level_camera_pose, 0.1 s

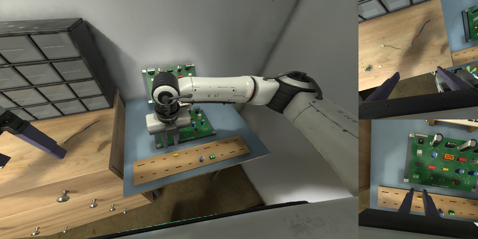R -34 424 242, -1 100 1, 96 0 27, 30. L -383 296 131, 0 100 0, 99 0 14, 128. Base. Head -8 49. Camera 1332, 0 75 66, 100 0 0
R492606310499600501596500527030 L404574283500600500599500514128 B500500500 E500500

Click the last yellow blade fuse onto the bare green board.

R495608304500600500596500526030
